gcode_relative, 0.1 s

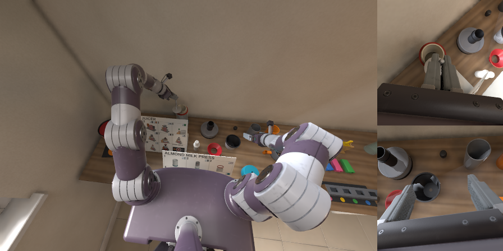R 434 -357 254, 63 11 -77, 18 -98 0, 94. L 609 159 356, 38 -49 -79, -80 -60 -1, 8. Base. Camera 13 7 952, 54 6 -84, 10 -99 0

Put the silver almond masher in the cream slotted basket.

T2 G91 G1 X4.9 Y-3.1 Z-0.6 A-0.2 B0.0 C0.0 S0.0
